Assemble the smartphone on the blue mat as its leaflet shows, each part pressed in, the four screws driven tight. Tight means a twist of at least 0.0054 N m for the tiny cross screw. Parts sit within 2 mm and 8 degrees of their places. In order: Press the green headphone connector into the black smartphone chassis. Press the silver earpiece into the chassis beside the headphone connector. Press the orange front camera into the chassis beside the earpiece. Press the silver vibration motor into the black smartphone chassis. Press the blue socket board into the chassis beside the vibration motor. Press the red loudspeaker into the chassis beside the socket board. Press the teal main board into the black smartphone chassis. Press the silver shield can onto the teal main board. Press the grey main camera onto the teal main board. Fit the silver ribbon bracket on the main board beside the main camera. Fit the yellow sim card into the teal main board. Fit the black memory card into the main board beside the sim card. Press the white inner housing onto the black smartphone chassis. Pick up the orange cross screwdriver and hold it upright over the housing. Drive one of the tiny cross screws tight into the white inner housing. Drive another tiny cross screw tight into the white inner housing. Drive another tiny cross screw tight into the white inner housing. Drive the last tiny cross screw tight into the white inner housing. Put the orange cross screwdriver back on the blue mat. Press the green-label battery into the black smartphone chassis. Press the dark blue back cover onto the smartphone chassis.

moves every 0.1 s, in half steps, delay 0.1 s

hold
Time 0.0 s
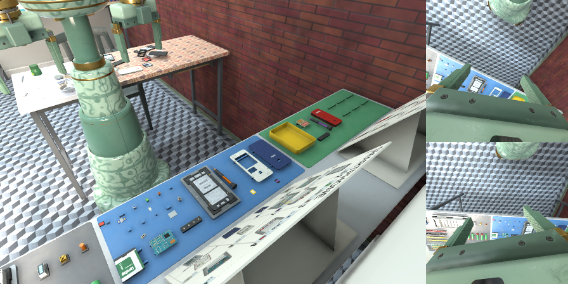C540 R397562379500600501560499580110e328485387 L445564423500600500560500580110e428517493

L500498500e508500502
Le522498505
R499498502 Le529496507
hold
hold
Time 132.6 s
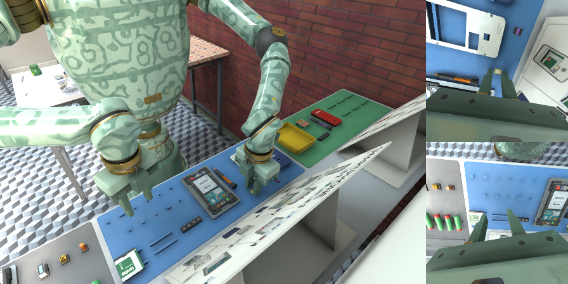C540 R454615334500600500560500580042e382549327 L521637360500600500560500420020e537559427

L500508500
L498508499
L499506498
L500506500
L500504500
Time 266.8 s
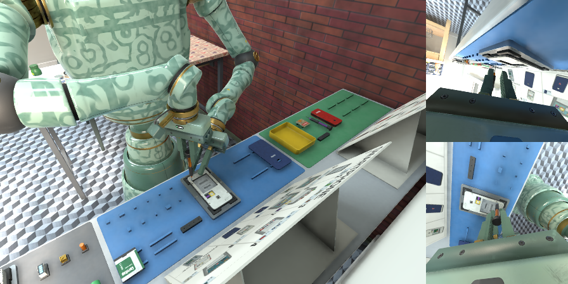C540 R479610365501600501407501538017e414549333 L481628368465546418592500460016e528590479

hold
hold
hold
hold
R501502498
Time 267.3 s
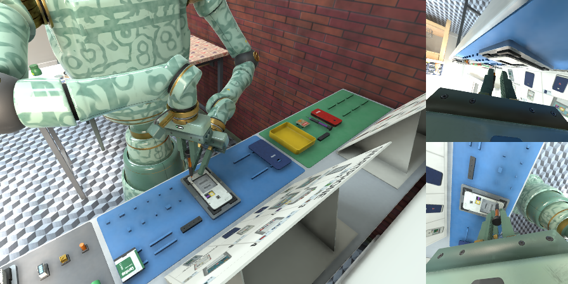C540 R479610365501600501407501538017e414549333 L481628368465546418592500460016e528590479

R501504498
R500504500
hold
R500504500
R500504500
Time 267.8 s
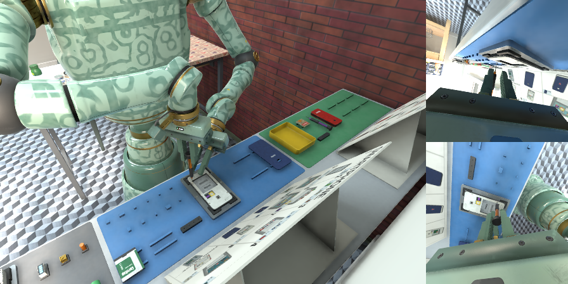C540 R480611365501600501407501538017e414549333 L481628368465546418592500460016e528590479

R499504502
R499504502
hold
R500500500
hold
hold
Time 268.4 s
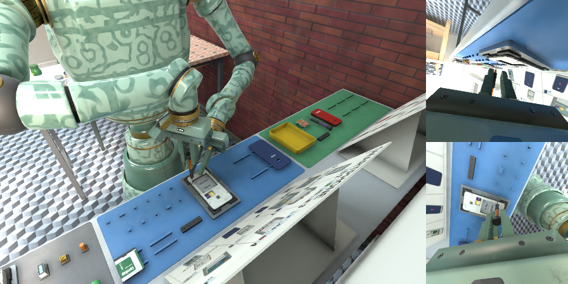C540 R480611365501600501407501538017e414550333 L481628368465546418592500460016e528590479

hold
hold
hold
L494498492
R498502501 L489496482
R498504501 L487496479
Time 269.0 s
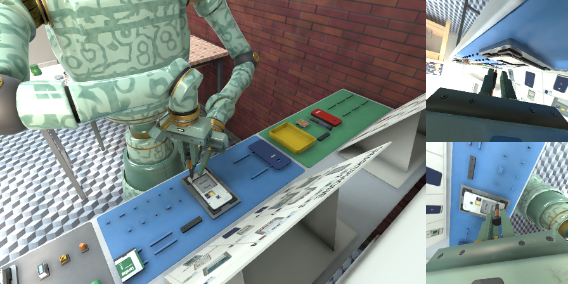C540 R480611365501600501407501538017e414550333 L480627367465546418592500460016e527591479

L488496486
L490496493
L492498498
L493500496
L491500489
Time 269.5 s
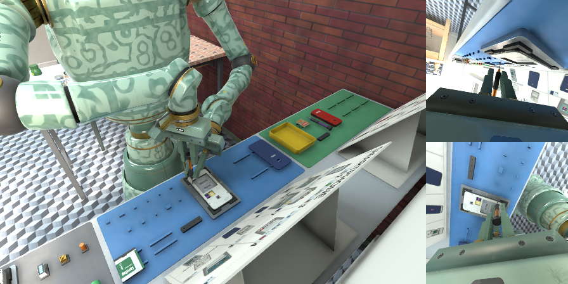C540 R480611365501600500407501538017e414550333 L477627364465546418592500460016e525592475

L489500482
R500504500 L488500478
L489498476
L489498476
L490498478
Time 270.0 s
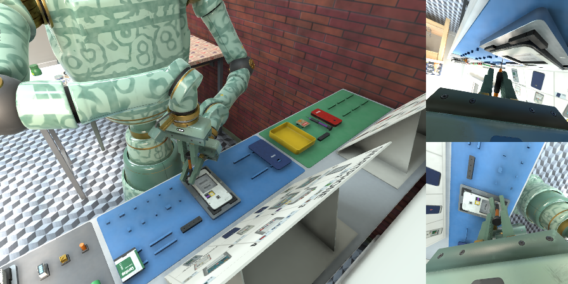C540 R480611365501600501407500538017e414550333 L475627359465546418592500460016e522594471

L493500483
L502500488
L511498493
L512498502
L509500513
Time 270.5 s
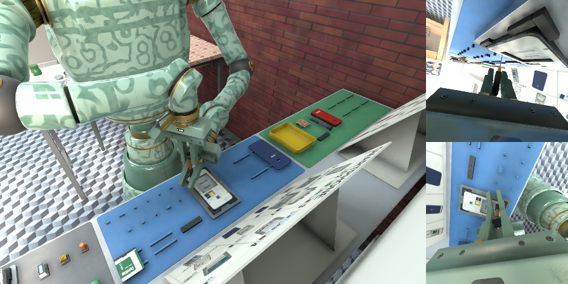C540 R480612365501600501407501538017e414550333 L475627355465546418592500460016e522594467

L511500520
L511500524
L511498524
L511500524
L510500522
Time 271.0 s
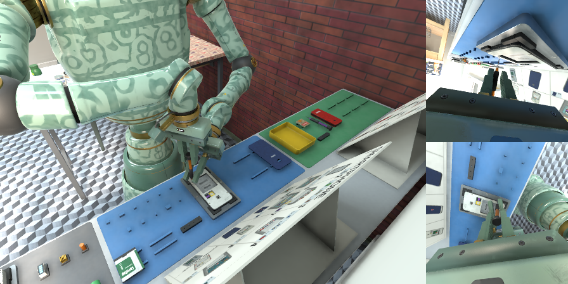C540 R480612365501600501407501538017e414550333 L477627361465546418592500460016e524593472

R498504501 L507500519
L498500512
L490500505
L487498496
L489500488
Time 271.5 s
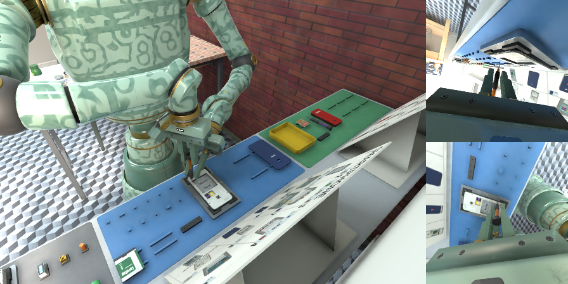C540 R480612365501600500407501538017e414550333 L477627364465546418592500460016e525592476

L491500483
R500504500 L488500478
L489498476
L489498476
L490500478
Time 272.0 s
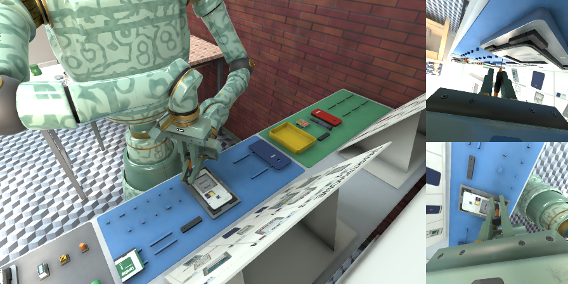C540 R479612365501600501407500538017e414550333 L475627359465546418592500460016e522594471

L493500481
L502500488
L510498495
L511500504
L509500513
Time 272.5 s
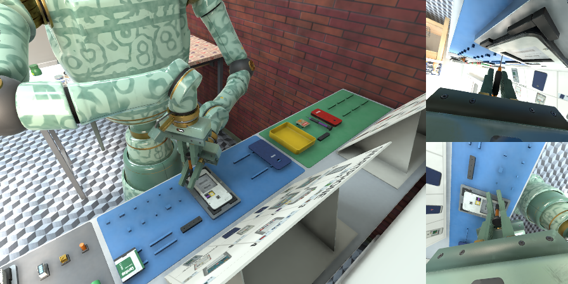C540 R480612365501600501407501538017e414550333 L475627355465546418592500460016e522594467

L509500519
L509498524
L511498524
L511500524
L508500521
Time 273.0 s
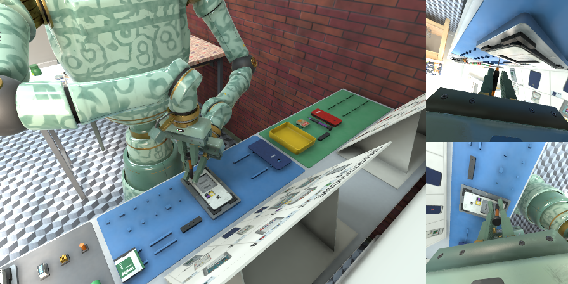C540 R480612365501600500407501538017e414550333 L478627361465546418592500460016e524593472

L507500517
R499504502 L498500512
L489500507
L488500498
L489500488
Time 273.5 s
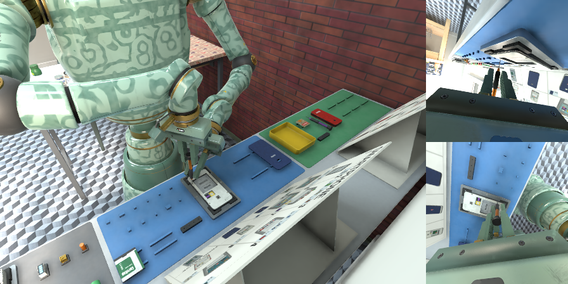C540 R480612365501600500407501538017e414550333 L477627365465546418592500460016e525592476

L489500480
L489500476
L489498476
L489498476
L490498478
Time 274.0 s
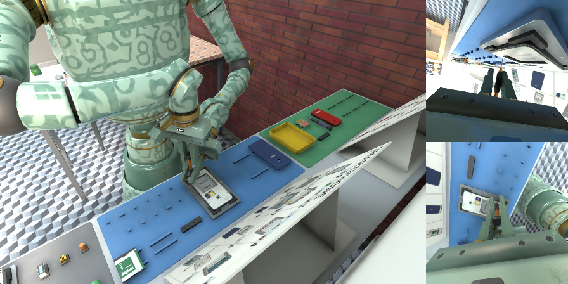C540 R480612365501600501407500538017e414550333 L475627359465546418592500460016e522594471

L493500483
L502500488
L511498493
L511498504
L509500513
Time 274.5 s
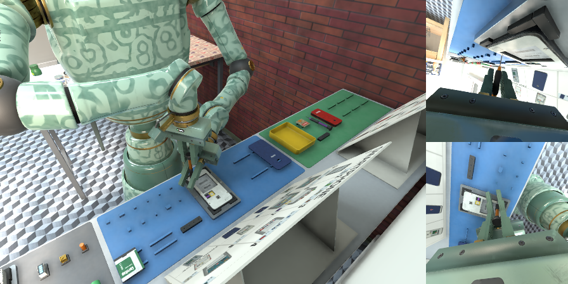C540 R480612365501600501407501538017e414550333 L475627355465546418592500460016e522594467

R498504499 L511500520
L510500522
L506500514
hold
hold
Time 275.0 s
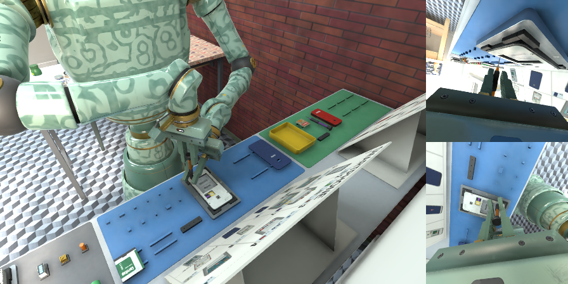C540 R480612365501600501407501538017e414550333 L477627360465546418592500460016e524593471

hold
hold
L505500510
L511498520
L512498522
